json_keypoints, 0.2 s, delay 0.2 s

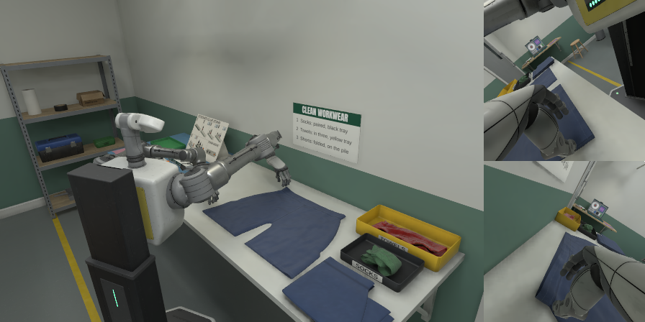R 738 -339 72, 6 -10 -99, -53 -85 5, 49, tips 13 19 134, 25 83 135, 7 84 135, -12 84 131. L 425 -48 74, -3 -4 -100, 53 84 -5, 49, tips 13 -19 134, 25 -84 135, 7 -84 135, -11 -84 132. Base. Camera -751 -849 851, 82 42 -38, 43 -90 -6
{"right": {"points": [731.3, -326.7, 191.3, 756.5, -309.6, 70.3, 720.1, -367.6, 74.0], "thumb": [13.3, 18.6, 134.4], "index": [24.8, 83.0, 135.3], "middle": [6.7, 83.7, 135.4], "ring": [-11.7, 83.9, 131.2]}, "left": {"points": [428.8, -42.4, 193.5, 443.6, -18.6, 71.8, 406.9, -76.8, 75.5], "thumb": [13.3, -18.6, 134.2], "index": [25.0, -83.6, 135.4], "middle": [6.6, -83.7, 135.4], "ring": [-11.2, -83.7, 131.7]}, "base": [0.0, 0.0, 0.000]}

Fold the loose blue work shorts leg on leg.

{"right": {"points": [732.8, -326.2, 171.7, 756.8, -309.8, 50.4, 720.7, -367.4, 54.5], "thumb": [13.2, 18.1, 134.4], "index": [24.8, 83.6, 135.4], "middle": [6.7, 83.6, 135.4], "ring": [-11.6, 84.0, 131.2]}, "left": {"points": [431.0, -39.9, 172.7, 445.2, -17.5, 50.8, 408.6, -75.5, 55.2], "thumb": [12.9, -18.4, 134.2], "index": [25.0, -83.7, 135.4], "middle": [6.5, -83.5, 135.3], "ring": [-11.1, -83.9, 131.7]}}
